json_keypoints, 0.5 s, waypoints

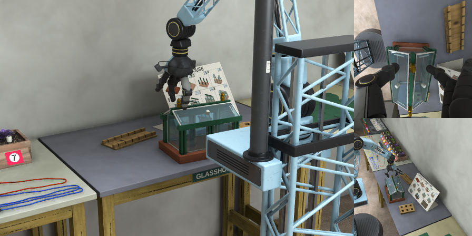R 518 137 222, 6 1 -100, 100 -6 6, 69, tips 0 -47 176, 30 124 158, 0 45 178, -30 125 157. Base. Camera -1212 1128 792, 83 -47 -31, -50 -87 -1
{"arm": {"points": [511.0, 135.6, 341.8, 473.9, 139.3, 219.4, 562.5, 133.9, 224.7], "thumb": [0.0, -47.3, 175.6], "index": [30.3, 124.1, 157.6], "middle": [0.0, 44.9, 177.7], "ring": [-30.3, 124.6, 157.1]}, "base": [0.0, 0.0, 0.000]}

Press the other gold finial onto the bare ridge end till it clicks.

{"arm": {"points": [510.5, 135.6, 351.2, 472.8, 139.3, 228.7, 562.5, 133.9, 234.0], "thumb": [0.0, -48.0, 175.6], "index": [30.3, 125.1, 157.1], "middle": [0.0, 45.4, 177.7], "ring": [-30.3, 124.1, 157.9]}, "base": [0.1, 0.0, 0.000]}
